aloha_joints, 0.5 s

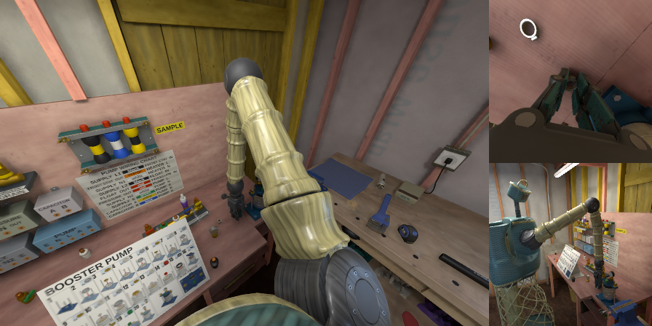R joints 126 28 -15 117 -32 -5 -4, 530 -488 32, -1 1 -100, 7 -100 -1, 18. Torso joints 756. Base. Head -49 35. Camera 108 -68 821, 53 -62 -58, -76 -65 0
[2.192, 0.482, -0.268, 2.048, -0.550, -0.085, -0.063, 0.16, 0.756, 0.000, 0.000, 0.000, -0.859, 0.618]

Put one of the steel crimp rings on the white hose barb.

[2.315, 0.461, -0.182, 2.051, -0.734, -0.250, -0.251, 0.00, 0.756, 0.000, 0.000, 0.000, -0.858, 0.619]
